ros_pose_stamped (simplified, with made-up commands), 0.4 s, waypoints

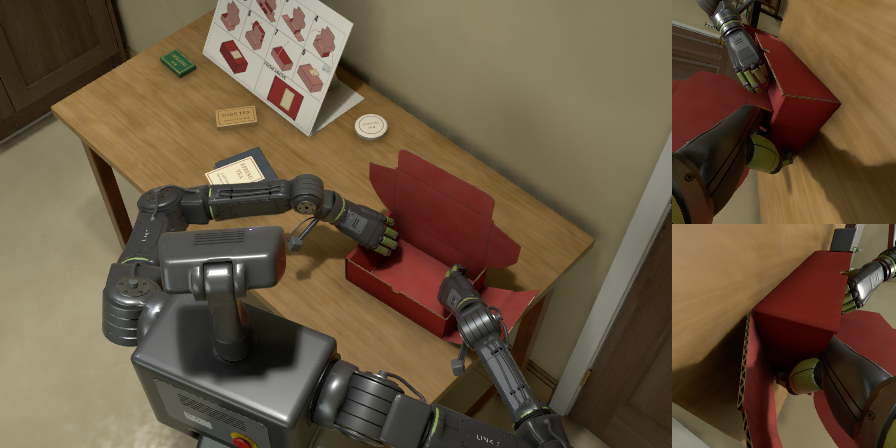R 473 -270 22, 74 -25 -62, 23 97 -12, 0, tips 16 39 124, 18 52 126, 7 52 124, -12 74 122, -28 76 109. L 512 -39 33, 52 -15 -84, 23 97 -3, 27, tips 15 -33 125, 21 -79 125, 4 -72 125, -13 -67 122, -29 -59 110. Base. Camera -481 -414 1497, 54 26 -80, 41 -91 -1
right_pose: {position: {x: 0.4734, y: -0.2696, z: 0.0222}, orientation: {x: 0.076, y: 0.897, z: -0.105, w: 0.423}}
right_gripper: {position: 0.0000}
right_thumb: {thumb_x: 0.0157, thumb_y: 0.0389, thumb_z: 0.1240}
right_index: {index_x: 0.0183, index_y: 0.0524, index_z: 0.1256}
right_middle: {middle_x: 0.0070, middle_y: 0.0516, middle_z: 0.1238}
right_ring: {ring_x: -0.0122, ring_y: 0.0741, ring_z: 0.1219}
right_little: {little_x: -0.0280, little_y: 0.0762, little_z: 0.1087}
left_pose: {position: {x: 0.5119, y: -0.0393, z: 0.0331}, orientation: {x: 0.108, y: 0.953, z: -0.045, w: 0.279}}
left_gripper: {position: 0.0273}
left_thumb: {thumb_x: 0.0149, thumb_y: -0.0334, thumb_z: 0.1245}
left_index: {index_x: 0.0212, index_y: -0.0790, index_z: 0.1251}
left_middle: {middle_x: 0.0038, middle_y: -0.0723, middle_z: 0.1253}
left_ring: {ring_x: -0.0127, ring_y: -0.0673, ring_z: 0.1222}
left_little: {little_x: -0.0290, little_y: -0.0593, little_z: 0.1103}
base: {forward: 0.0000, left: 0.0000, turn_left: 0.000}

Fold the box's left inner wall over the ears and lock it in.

right_pose: {position: {x: 0.4744, y: -0.2724, z: 0.0120}, orientation: {x: 0.075, y: 0.890, z: -0.106, w: 0.437}}
right_thumb: {thumb_x: 0.0184, thumb_y: 0.0521, thumb_z: 0.1195}
right_index: {index_x: 0.0185, index_y: 0.0483, index_z: 0.1243}
right_middle: {middle_x: 0.0065, middle_y: 0.0474, middle_z: 0.1219}
right_ring: {ring_x: -0.0120, ring_y: 0.0744, ring_z: 0.1218}
right_little: {little_x: -0.0279, little_y: 0.0763, little_z: 0.1087}
left_pose: {position: {x: 0.5136, y: -0.0370, z: 0.0361}, orientation: {x: 0.091, y: 0.954, z: -0.090, w: 0.270}}
left_gripper: {position: 0.0000}
left_thumb: {thumb_x: 0.0211, thumb_y: -0.0736, thumb_z: 0.1023}
left_index: {index_x: 0.0206, index_y: -0.0529, index_z: 0.1195}
left_middle: {middle_x: 0.0049, middle_y: -0.0560, middle_z: 0.1201}
left_ring: {ring_x: -0.0123, ring_y: -0.0637, ring_z: 0.1199}
left_little: {little_x: -0.0273, little_y: -0.0702, little_z: 0.1084}
